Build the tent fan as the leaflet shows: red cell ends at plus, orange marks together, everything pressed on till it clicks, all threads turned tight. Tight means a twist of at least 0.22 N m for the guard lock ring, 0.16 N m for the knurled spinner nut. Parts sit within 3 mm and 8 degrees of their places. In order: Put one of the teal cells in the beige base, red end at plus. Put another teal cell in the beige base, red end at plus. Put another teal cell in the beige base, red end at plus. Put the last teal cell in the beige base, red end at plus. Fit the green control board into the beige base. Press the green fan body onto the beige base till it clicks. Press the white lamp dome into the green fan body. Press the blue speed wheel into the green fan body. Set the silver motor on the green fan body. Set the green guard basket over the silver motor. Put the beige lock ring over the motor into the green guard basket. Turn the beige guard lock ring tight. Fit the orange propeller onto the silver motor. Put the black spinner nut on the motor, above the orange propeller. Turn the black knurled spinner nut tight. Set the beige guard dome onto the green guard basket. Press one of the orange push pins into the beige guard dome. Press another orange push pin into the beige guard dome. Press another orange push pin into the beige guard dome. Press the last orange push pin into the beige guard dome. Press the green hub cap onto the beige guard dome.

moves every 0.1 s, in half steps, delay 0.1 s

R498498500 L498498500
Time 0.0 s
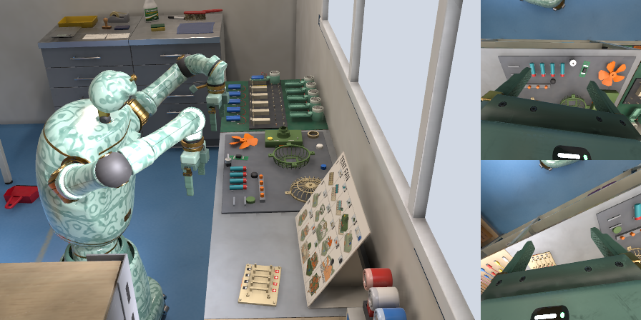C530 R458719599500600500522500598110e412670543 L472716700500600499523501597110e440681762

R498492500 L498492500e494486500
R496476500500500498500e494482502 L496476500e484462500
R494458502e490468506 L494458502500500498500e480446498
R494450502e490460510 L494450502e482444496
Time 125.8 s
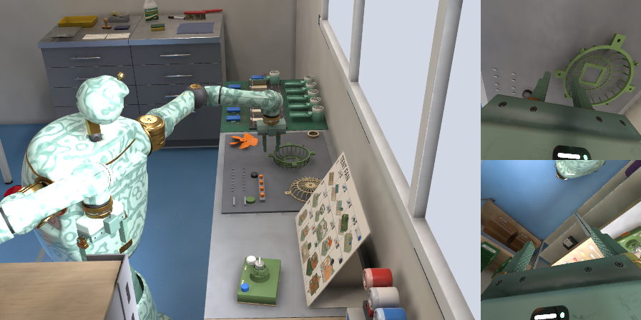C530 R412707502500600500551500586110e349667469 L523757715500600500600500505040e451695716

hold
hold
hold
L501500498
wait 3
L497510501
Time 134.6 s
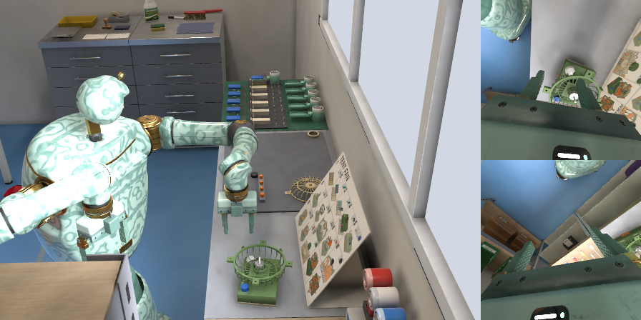C530 R412707502500600500551500586110e349667469 L492738564500600500600500499062e495694635

L532510601502476501500
L533512604502478501500
L534514602500478500500
L534516602500476500500
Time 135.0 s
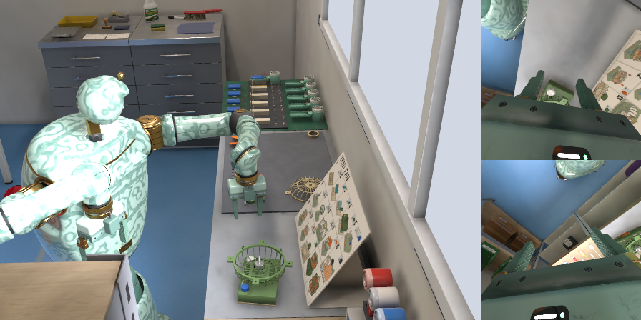C530 R412707502500600500551500586110e349667469 L499740586500600501599500516062e495694657

L531514598502476501500
L528514591502478501500
L523512573502484501500
L517508550
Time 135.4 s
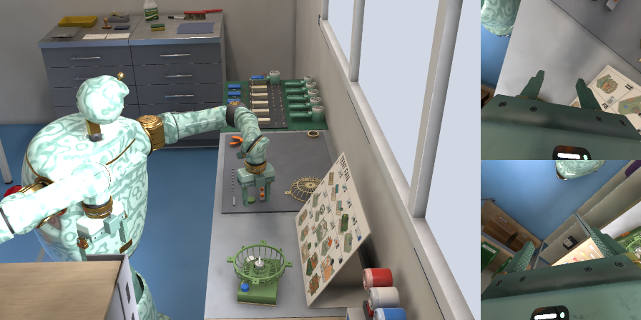C530 R412707502500600500551500586110e349667469 L506743607499600500594501533062e489696676

L509504528
L502502510501498498500
L499500502
hold
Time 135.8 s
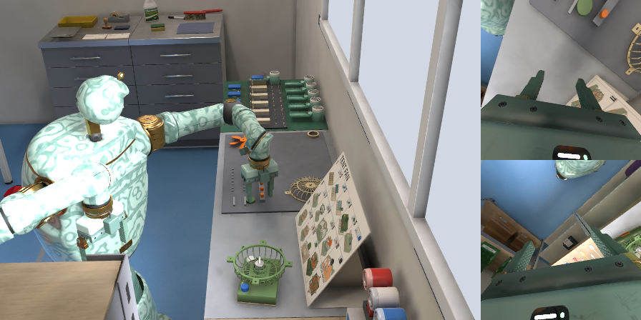C530 R412707502500600500551500586110e349667469 L508744614499600501593500537062e486697682

hold
B499502499
B497506498
B495512497
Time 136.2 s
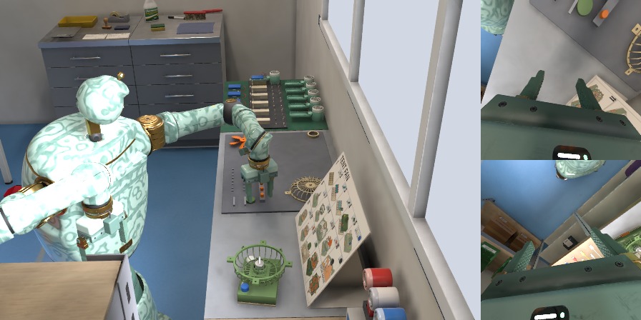C530 R411707503500600500552500586110e349667470 L508744614500600501593500537062e486697682

B492519495
B489526493
B487532492
B485537491
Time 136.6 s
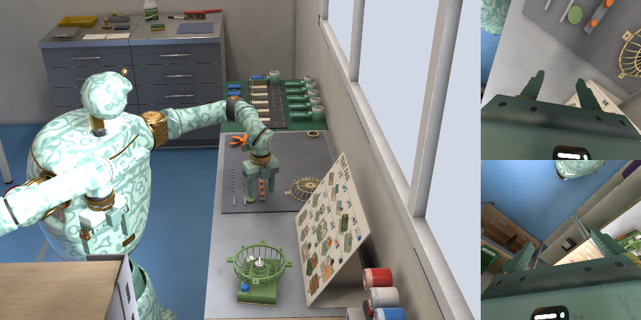C530 R411707512500600500553500585110e348667478 L510744621500600501593500536062e489697689

B483541490
B481544489
B480547488
B480548487
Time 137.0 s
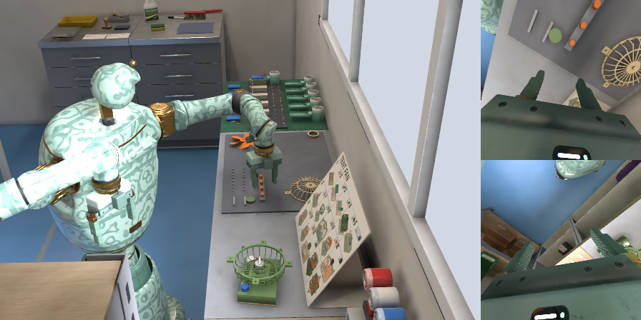C530 R411707530500600500556500583110e347667497 L513744636500600501595500533062e494697704

B480549487
B480548488
B481547488
B482545488
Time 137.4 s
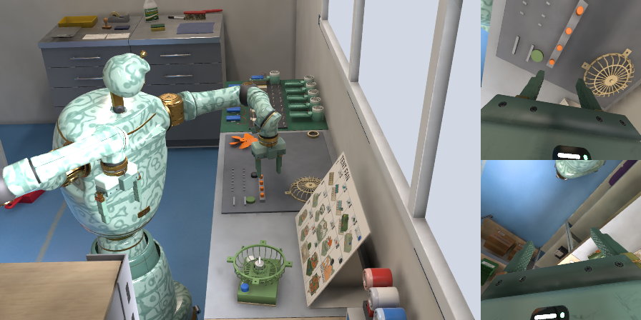C530 R412707551500600500559500581110e347667521 L518745653500600501596500529062e501697721

B483541489
B484537491
B486532492
B489526493
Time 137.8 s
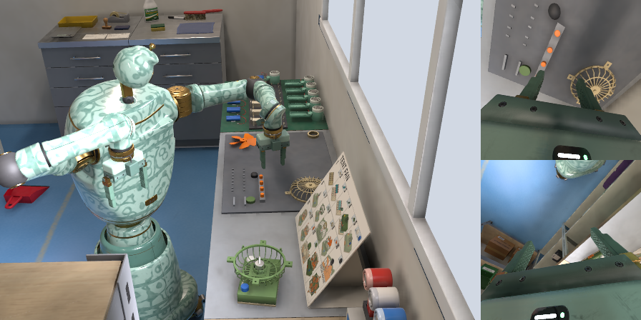C530 R413707568500600500561500579110e347667541 L522744667500600501597500526062e508697736

B492520495
B494514497
B497507498
hold
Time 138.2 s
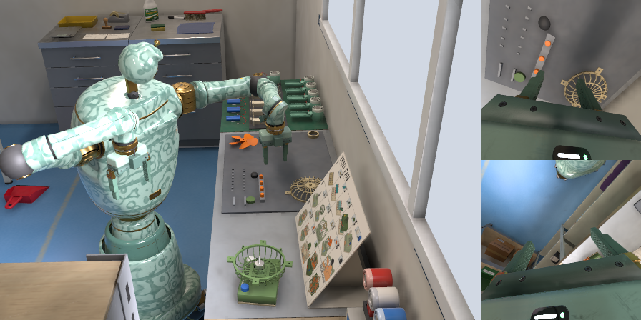C530 R414707576500600500562500578110e347667551 L524745674500600501597500525062e512697743

hold
hold
hold
L499498502
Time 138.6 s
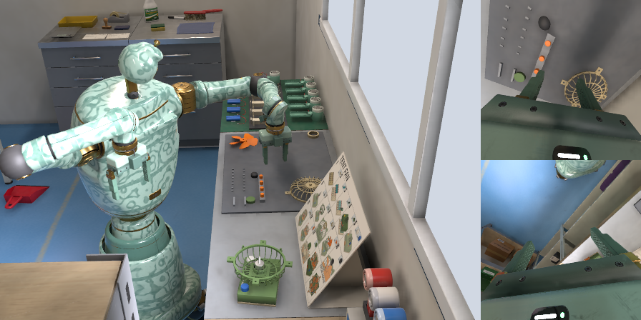C530 R414707576500600500562500578110e347667551 L524745673500600501597500525062e512697744

hold
hold
hold
L501500503
L506500514500498500500
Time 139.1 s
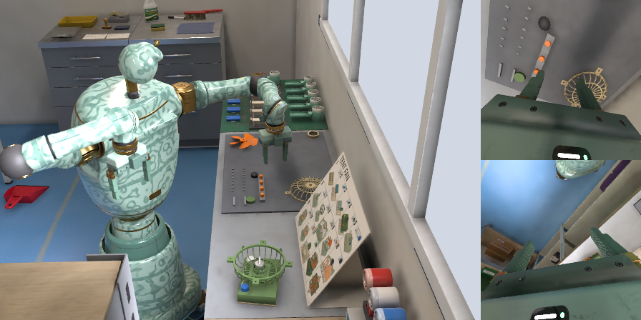C530 R414707576500600500562500578110e347667551 L524744673500600501597500525062e512697744

L512502529500494500500
L525506554500488500500
L537510576500482500500
L545512592500478500500
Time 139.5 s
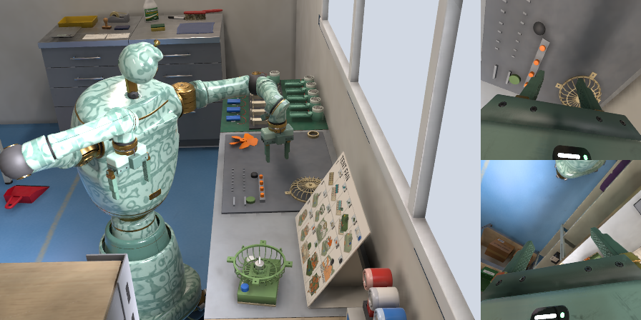C530 R414707576500600500562500578110e347667552 L528745680500600501596500529062e510697749

L547514598500478500500
L548512601501478498500
L548512601501476498500
L549514599500476500500
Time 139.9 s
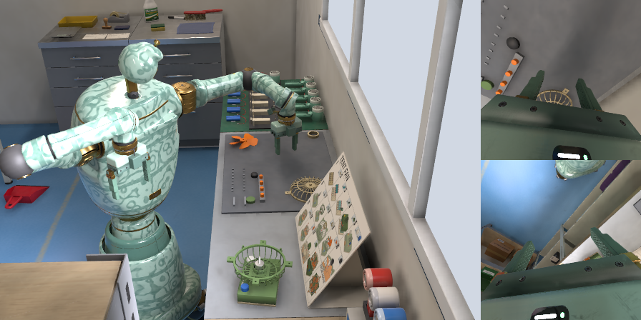C530 R414707576500600500562500578110e347667551 L538748700500600501590500544062e502697763

L549514599500478500500
L549512599501478498500
L549512599501476498500
L549512599500476500500
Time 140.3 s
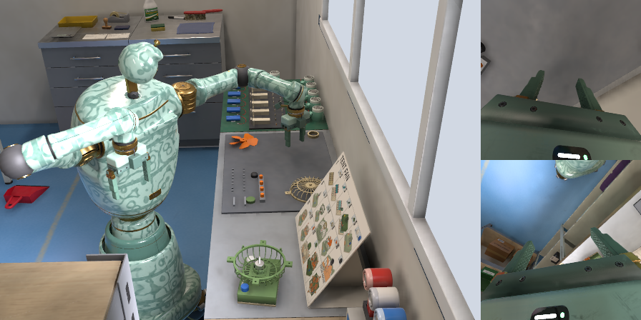C530 R414707576500600500562500578110e347667551 L548751722500600500581500559062e495697771

L548514601502478501500
L549514599503478499500
L549514599501478498500
L549514599501478498500
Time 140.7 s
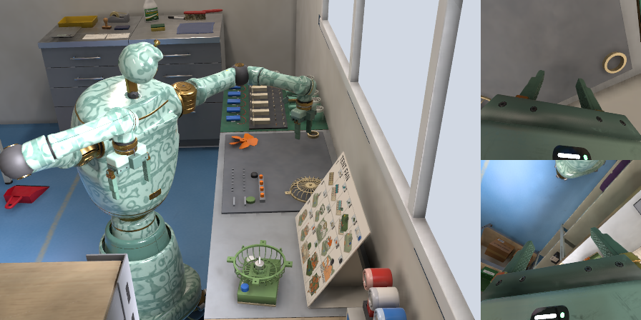C530 R414707576500600500562500578110e347667551 L559754744499600500569500572062e493697773

L547516597501476498500
L545522590503478499500
L541526578503482499500
L526530550501488498500
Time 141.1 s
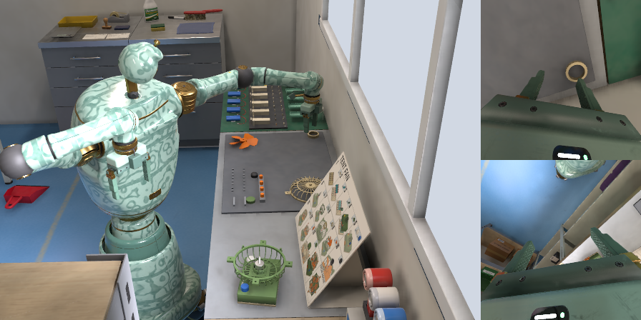C530 R414707576500600500562500578110e347667552 L569758765499600500556501583062e497698768

L514528523501494498500
L506516506
hold
hold
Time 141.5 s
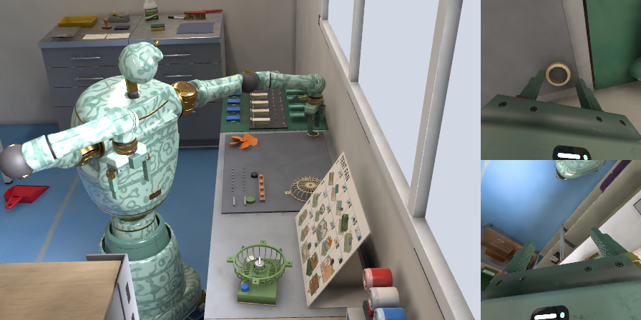C530 R414707576500600500562500578110e347667552 L573764772500600500551500586062e501701763

hold
L497510495
L496522492
L495528494
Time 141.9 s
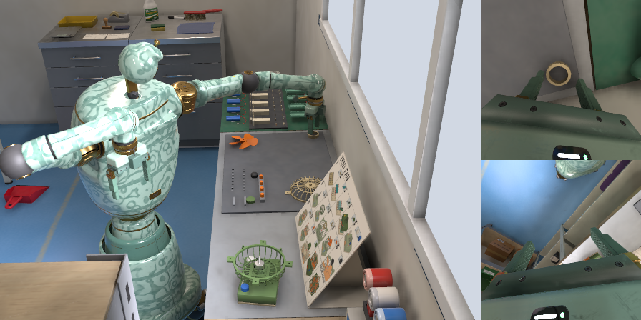C530 R414707576500600500562500578110e347667552 L573765771500600500551500586062e501701763

L497526497
L500516500
L500504500
hold
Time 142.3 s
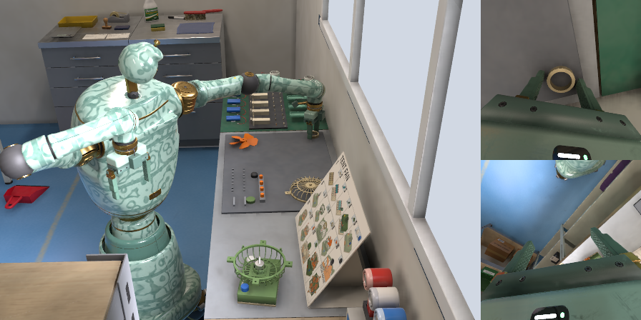C530 R414707576500600500562500578110e347667552 L573770771500600500551500586062e501703763

hold
L499498502500498500460
L500498500500498500460
L500500500500500500460
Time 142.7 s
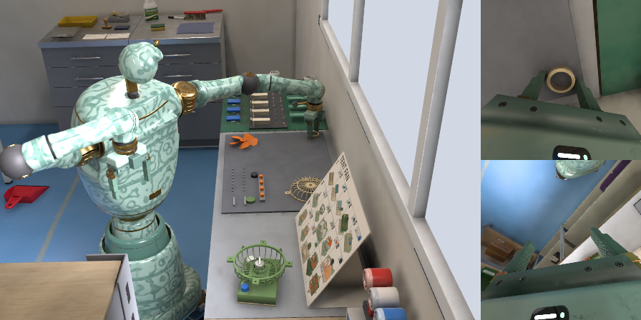C530 R414707576500600500562500578110e347667552 L573770771500600500550500587050e501703763

L498500499500502500490
L498496499500500500490
L500486500500500500490
L499474497
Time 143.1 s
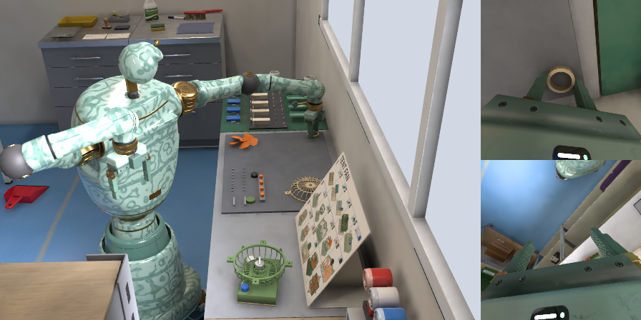C530 R414707576500600500562500578110e347667552 L572770771500600500550500587049e501703763

L491458476500498500500
L480450450500496500500
L473452426500494500500
L469460413498492499500
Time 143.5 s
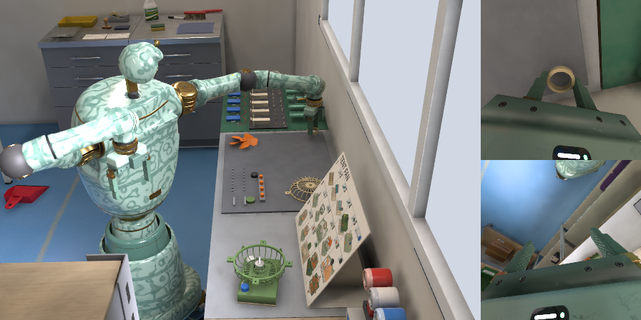C530 R414707576500600500562500578110e347667552 L571762765500600500549499587049e498700767

L467466406497492501500
L465468403499494502500
L465470403499494502500
L465472403497492501500
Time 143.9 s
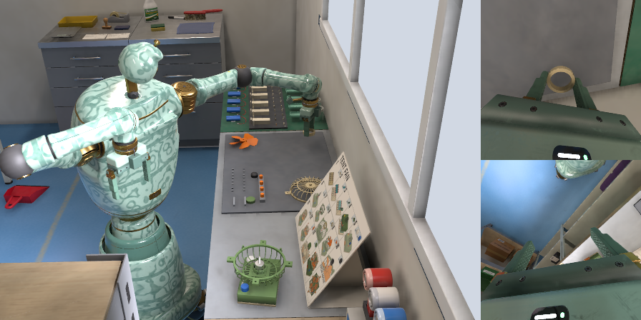C530 R414707576500600500562500578110e347667552 L564754746501600501545499590049e496697770

L465474403497492501500
L464474401500494500500
L464474401500494500500
L465474403497492501500
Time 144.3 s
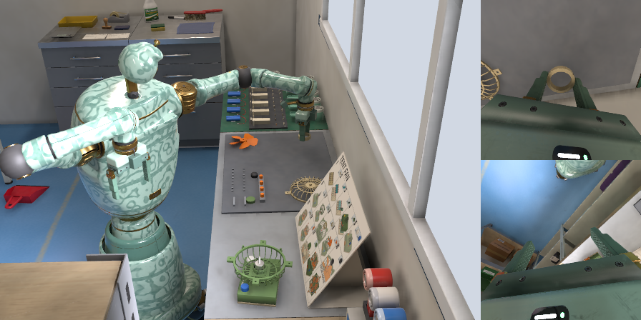C530 R414707576500600500562500578110e347667552 L557748725501600501540499592049e498698767

L465476403497492501500e528496463
L465478403500492500500
L465476403500494500500
L465478403499494502500
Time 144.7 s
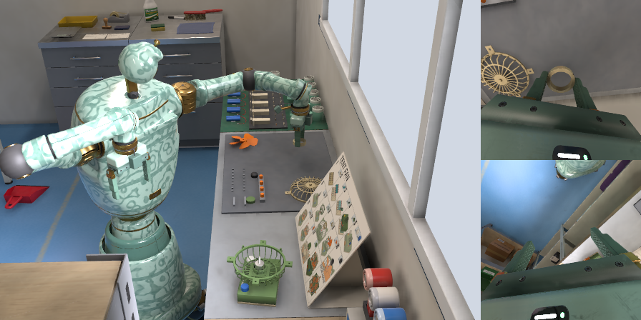C530 R414707576500600500562500578110e347667552 L549743704501600500534499594049e504697760

L465480403498492499500
L465480405498492499500
L467480410498494499500
L471484420500494500500
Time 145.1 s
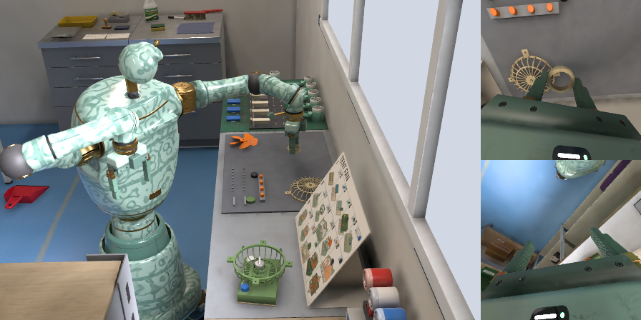C530 R414707576500600500562500578110e347667552 L542739683501600500529500596049e511696747

L479488441
L486492464
L492496485
hold
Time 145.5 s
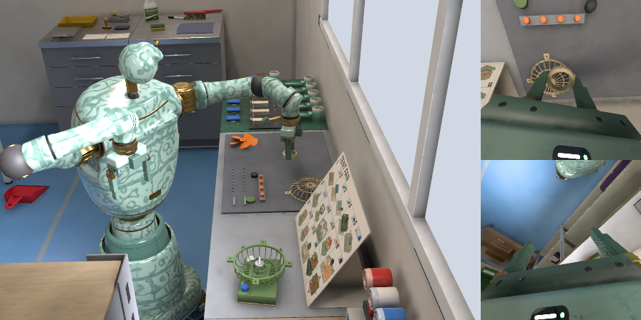C530 R414707576500600500562500578110e347667552 L537736669500600501527499596049e514695736

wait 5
L499500502
hold
L499498502
hold
B501499500
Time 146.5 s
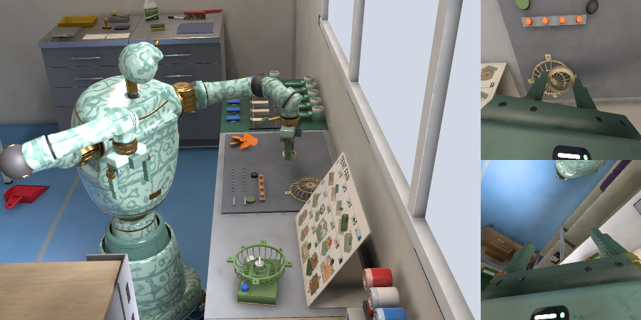C530 R414707576500600500562500578110e347667552 L537736669500600500527500596049e514695736

B503495500
B506489500
B509483500
B512477500
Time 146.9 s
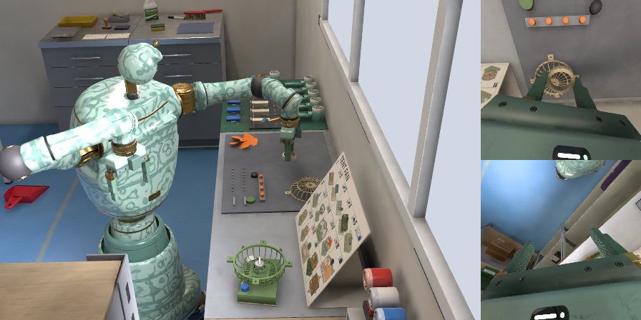C530 R413707572500600500562500578110e347667549 L536736666500600500527500596049e514694734

B515472500
B518468500
B520464500
B522461500
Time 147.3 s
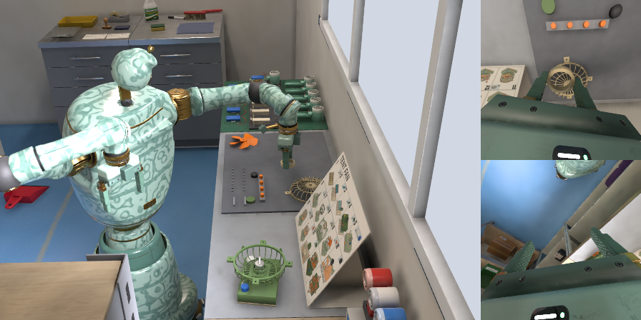C530 R411707558500600500562500578110e345667536 L534736651500600500527500596049e512694721

B523458500
B524456499
B525455499
B525455500
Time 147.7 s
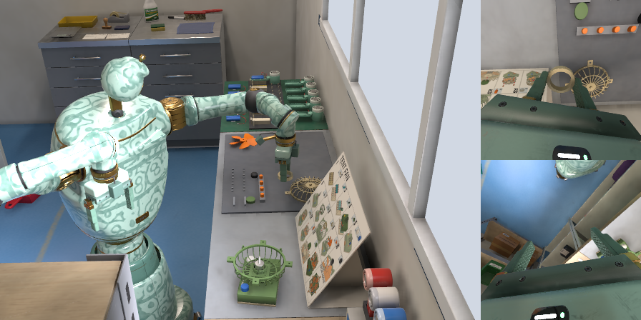C530 R407707537500600500562500578110e341667516 L530736630500600500527500596049e508694700

B525456500
B524457500
B523458500
B521461500
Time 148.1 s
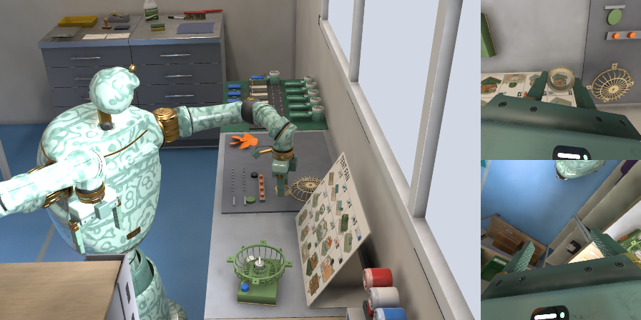C530 R403707515500600500562500578110e337667494 L526736609500600500527499596049e504694679

B519464500
B517468500
B515473500
B512479499
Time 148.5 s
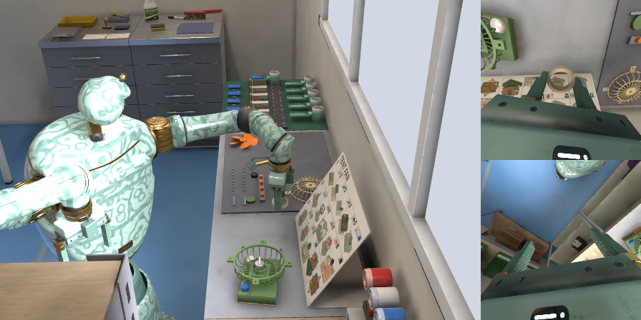C530 R400707498500600500562500578110e334667476 L523736592500600501527499596049e501694661

B509484499
B506489500
hold
hold
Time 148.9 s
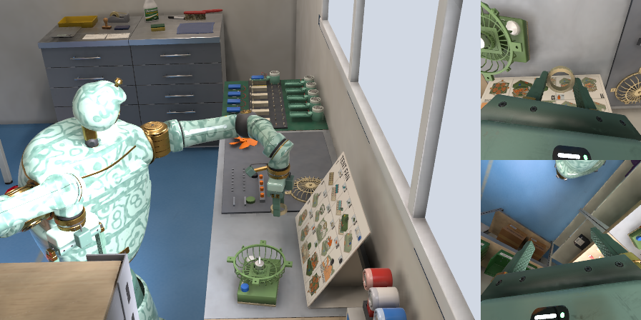C530 R399707491500600500563500578110e332667468 L522736584500600501527499596049e499694652

hold
hold
hold
hold
